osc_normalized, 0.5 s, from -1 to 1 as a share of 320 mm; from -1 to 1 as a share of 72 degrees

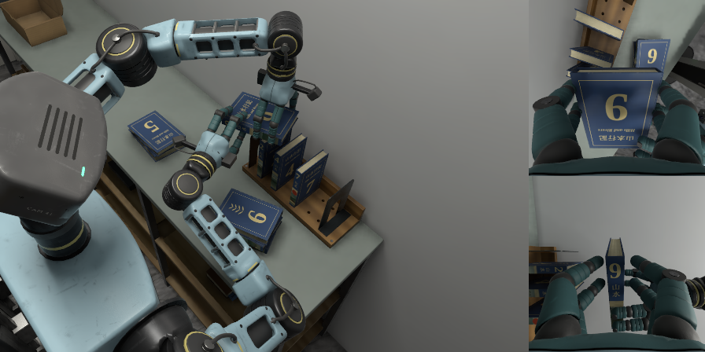R 485 136 1089, 94 35 0, 0 1 100, 34, tips 18 -25 131, 19 26 132, -19 26 132, -19 -25 132. L 555 78 1094, 0 0 -100, -94 -35 0, 99, tips 19 57 132, 19 -58 132, -19 -58 132, -19 58 132. Base. Camera 34 -370 1748, 47 41 -78, 72 -69 7

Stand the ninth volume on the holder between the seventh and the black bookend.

[0.000, -0.001, -0.002, -0.008, 0.001, 0.010, 0.97, 0.000, 0.052, -0.019, 0.000, -0.073, -0.031, 0.000, -0.074, -0.032, 0.000, 0.076, -0.033, 0.000, 0.002, -0.001, 0.000, 0.000, 0.000, -0.51, 0.000, 0.000, 0.000, 0.000, 0.000, 0.000, 0.000, 0.000, 0.000, 0.000, 0.003, 0.002, 0.000, 0.000, 0.000]
